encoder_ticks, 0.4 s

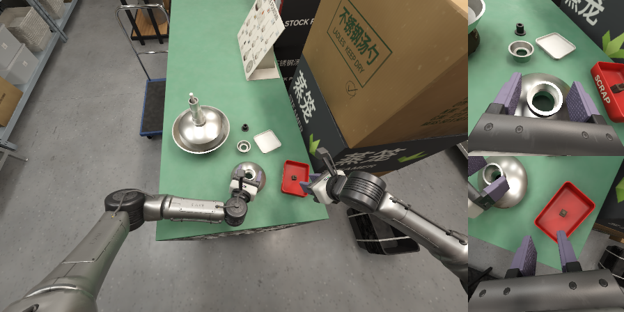R joints 29 61 -46 135 53 -72 22, 403 -231 161, 36 30 -88, 64 -77 0, 33. L joints 42 19 -94 105 -30 -73 -90, 462 -41 66, 91 -26 -33, -28 -96 0, 69. Torso joints 468. Base. Camera 221 4 716, 43 3 -90, 6 -100 0
2378,2743,1525,3579,2647,1229,2296,33,2530,2264,983,3244,1704,1216,1021,69,468,0,0,2048

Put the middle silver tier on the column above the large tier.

2378,2743,1525,3579,2647,1229,2296,34,2530,2265,983,3245,1704,1218,1021,26,468,0,0,2048
